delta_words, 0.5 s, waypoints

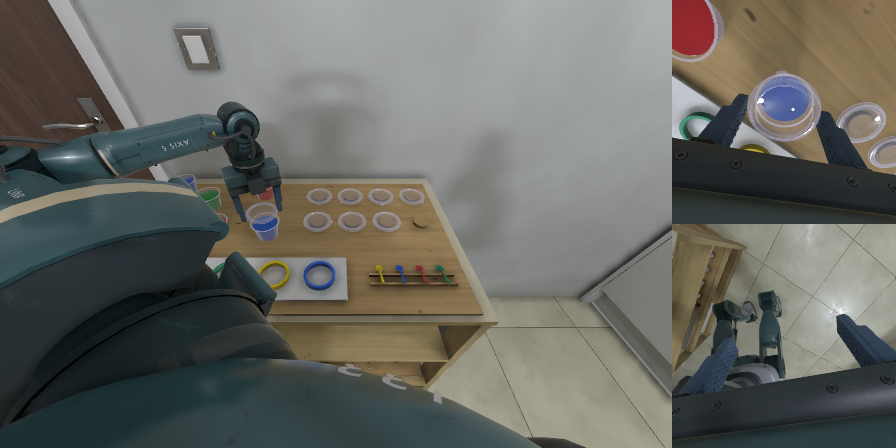R 366 125 -92, 0 100 0, 71 0 -71, 110. L -181 372 446, -1 100 0, 88 1 47, 77. Base. Head 45 43. Camera 463, 0 68 73, 100 0 0

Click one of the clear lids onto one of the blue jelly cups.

R right 1 L right 3 down 26 near 2 tipaway 0 close 2 B500500500
